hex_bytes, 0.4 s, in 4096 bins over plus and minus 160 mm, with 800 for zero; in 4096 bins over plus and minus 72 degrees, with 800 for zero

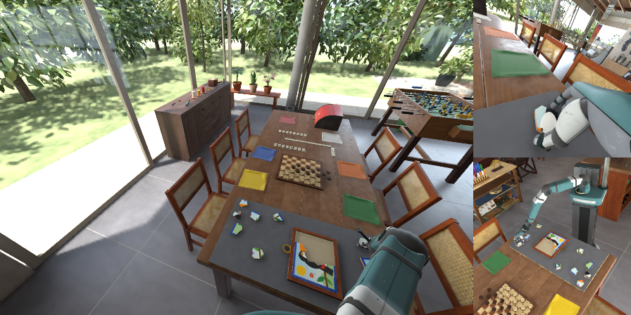R 709 956 472, -7 94 34, 97 -2 25, 41, tips 15 8 125, 15 84 126, 6 43 73. Base. Camera 1744, 0 61 80, 100 0 0

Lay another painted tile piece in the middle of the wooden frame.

8647F87217FB7A57748998017DA80080282A8008007FF80D800800800
